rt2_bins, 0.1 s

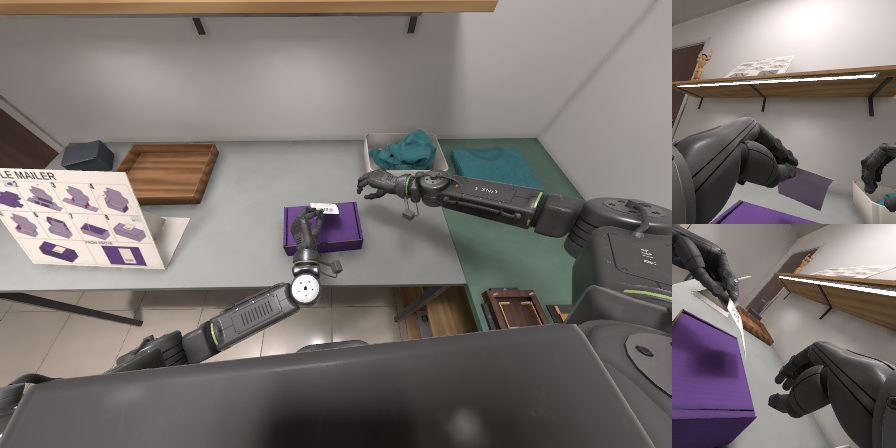R 549 -134 145, 29 41 -87, 50 71 50, 14, tips 13 26 105, 18 52 105, 3 53 105, -11 53 102, -23 55 92. L 468 3 176, 82 -48 -30, -55 -54 -64, 0, tips 12 -33 104, 20 -40 105, 5 -43 105, -8 -35 50, -18 -34 45. Base. Head -6 57. Camera 122 -8 662, 53 -5 -84, -10 -100 0

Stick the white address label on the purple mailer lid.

0 128 128 128 128 128 128 211 128 128 128 128 128 128 128 128 128 128 128 128 128 128 128 128 128 128 128 128 128 255 128 128 128 128 128 128 128 128 128 128 128 128 128 128 128 128 128 128 128 128
